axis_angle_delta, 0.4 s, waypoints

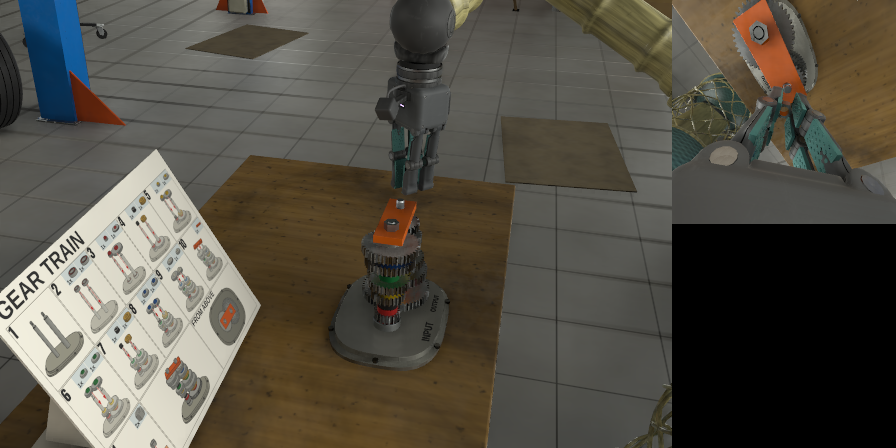R 645 -27 227, 0 1 -100, 61 -79 -1, 15. Base. Camera 655 968 688, 9 -87 -48, -99 -11 1

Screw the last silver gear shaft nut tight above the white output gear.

position: 1.6 1.3 -0.9; rotation: -0.09 0.14 -0.99 0.2; gripper: 0.7
base: 0.0 0.0 0.0
